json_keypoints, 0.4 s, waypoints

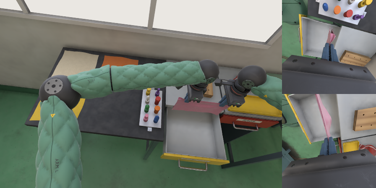R 742 -249 1068, -1 0 -100, 100 -1 -1, 3. L 742 -78 1071, 0 0 -100, 100 -1 0, 3. Base. Camera 362 160 1709, 51 -2 -86, 8 -99 7
{"right": {"points": [742.5, -249.4, 1188.3, 729.9, -249.3, 1068.4, 753.3, -249.4, 1068.2]}, "left": {"points": [742.5, -78.5, 1190.6, 753.8, -78.5, 1070.6, 730.5, -78.4, 1070.6]}, "base": [0.0, 0.0, 0.000]}

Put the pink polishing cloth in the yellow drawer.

{"right": {"points": [756.4, -307.8, 1138.4, 742.4, -308.4, 1018.5, 768.6, -308.6, 1018.3]}, "left": {"points": [756.6, -138.9, 1140.7, 769.7, -138.9, 1020.7, 743.6, -138.7, 1020.7]}, "base": [0.0, 0.0, 0.001]}
